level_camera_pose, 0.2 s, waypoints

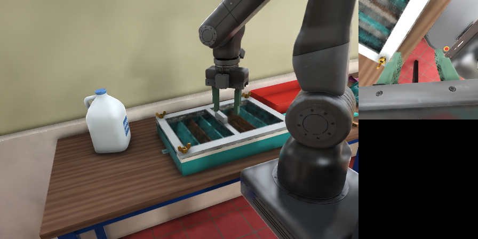R 112 316 673, -1 100 -1, 86 1 -51, 51. Base. Camera 533, -4 45 89, 100 9 0
R528579418499600499586501449051 B500500500

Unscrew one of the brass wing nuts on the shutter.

R542583425500600500576500435051
